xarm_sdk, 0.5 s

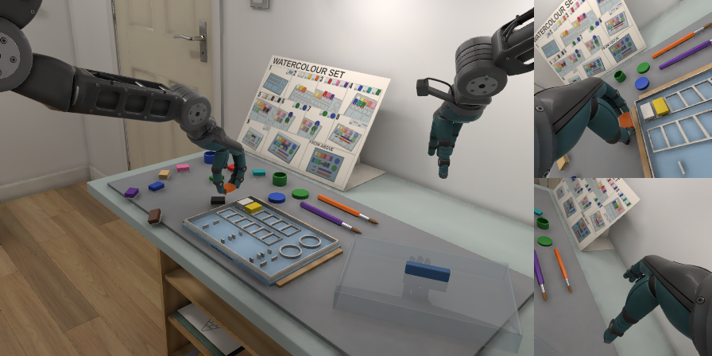R 286 -309 179, -1 0 -100, 99 14 -1, 96, tips 15 -12 123, 21 106 124, 4 106 125, -13 107 122. L 264 120 64, -1 1 -100, -95 31 1, 27, tips 15 -26 124, 24 -67 125, 6 -69 125, -10 -42 57. Base. Camera -618 -257 507, 87 28 -41, 32 -95 3
right.set_servo_cartesian([286.3, -308.9, 179.3, -179.6, 0.1, 97.9])
right.set_gripper_position(850)
right.move_thumb(15.0, -12.0, 123.1)
right.move_index(21.1, 105.6, 124.2)
right.move_middle(4.0, 106.3, 125.3)
right.move_ring(-12.5, 106.7, 121.6)
left.set_servo_cartesian([264.3, 120.2, 64.3, 179.4, 0.5, -107.8])
left.set_gripper_position(242)
left.move_thumb(14.6, -25.7, 124.1)
left.move_index(23.8, -67.5, 125.4)
left.move_middle(6.4, -68.7, 124.8)
left.move_ring(-10.1, -41.8, 56.7)
base.move(0.0, 0.0, 0.0)

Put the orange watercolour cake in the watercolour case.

right.set_servo_cartesian([286.3, -309.1, 179.4, -179.6, 0.1, 97.9])
left.set_servo_cartesian([238.6, 37.1, 60.7, 179.4, 0.1, -118.6])
left.set_gripper_position(114)
left.move_thumb(17.0, -39.7, 121.0)
left.move_index(22.8, -59.4, 123.4)
left.move_middle(5.5, -63.2, 123.0)
left.move_ring(-10.1, -43.0, 55.6)
base.move(0.0, 0.1, 0.0)
